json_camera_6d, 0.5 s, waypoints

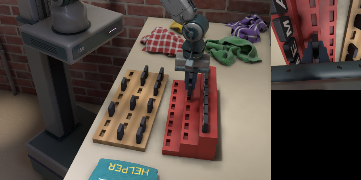R 192 -16 1141, 3 79 61, -98 -9 17, 11. Base. Camera 821, -3 -79 -61
{"arm": {"position": [0.192, -0.016, 1.141], "rotation": [-0.188, 0.607, -0.772, -0.982, -0.093, 0.166], "gripper": 0.011}, "base": [0.000, 0.000, 0.000]}

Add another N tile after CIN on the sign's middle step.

{"arm": {"position": [0.192, -0.009, 1.147], "rotation": [-0.187, 0.606, -0.773, -0.982, -0.091, 0.167], "gripper": 0.000}, "base": [0.000, 0.000, 0.000]}
